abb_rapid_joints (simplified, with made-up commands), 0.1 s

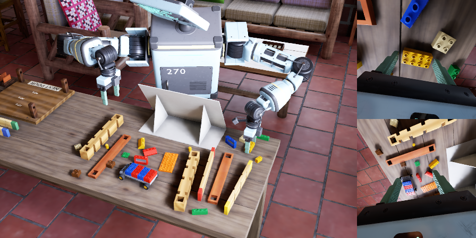R joints 148 69 -108 123 107 -97 -10, 385 -335 311, 1 -2 -100, -88 47 -2, 75. L joints 94 66 -102 122 68 -70 -57, 370 310 19, 1 -1 -100, -89 46 -1, 82. Torso joints 442. Base. Camera 1851 13 1244, -81 -3 -58, -2 100 -2
T_ROB_R: MoveAbsJ [148.0,69.4,-107.9,122.6,107.3,-97.5,-10.0], v10, fine, tool0;
T_ROB_R: g_MoveTo 74.5;
T_ROB_L: MoveAbsJ [94.1,66.4,-101.7,121.8,67.6,-69.7,-57.3], v10, fine, tool0;
T_ROB_L: g_MoveTo 82.0;
Set_torso [442.2];
Set_base [0.0,0.0,0.0];

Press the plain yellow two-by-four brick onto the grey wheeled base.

T_ROB_L: MoveAbsJ [94.1,66.3,-101.7,121.7,67.5,-69.7,-57.3], v20, fine, tool0;
Set_base [0.0,0.1,0.0];
